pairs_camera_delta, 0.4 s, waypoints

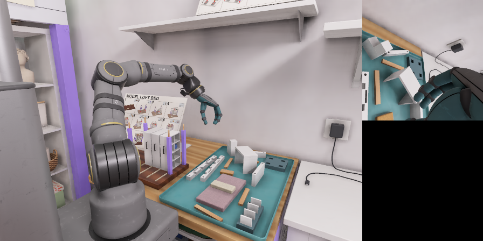R 118 5 886, 3 100 0, 99 -3 16, 25, tips 13 21 105, 20 58 105, 5 58 106. Base. Camera 438, -2 -97 -26

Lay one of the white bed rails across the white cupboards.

position x=+15 y=+85 z=+11 rotation rx=+2.9 ry=+27.2 rz=+7.8 grip=+1 thumb thumb_x=+0 thumb_y=+0 thumb_z=+0 index index_x=+0 index_y=+0 index_z=+0 middle middle_x=+0 middle_y=+0 middle_z=+0
